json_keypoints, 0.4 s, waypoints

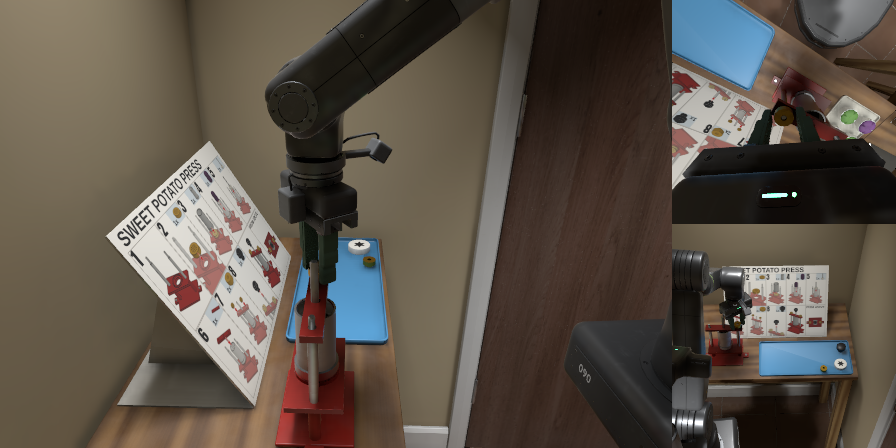R 510 -157 195, -1 0 -100, -49 87 0, 34. Base. Camera 511 359 498, -4 -90 -43, -100 5 0
{"arm": {"points": [510.1, -156.9, 315.4, 522.7, -180.6, 195.3, 496.3, -133.2, 195.4]}, "base": [0.0, 0.0, 0.000]}

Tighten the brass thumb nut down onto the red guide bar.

{"arm": {"points": [509.9, -156.4, 315.6, 536.2, -159.1, 195.4, 482.2, -154.4, 195.7]}, "base": [0.2, -0.3, 0.000]}
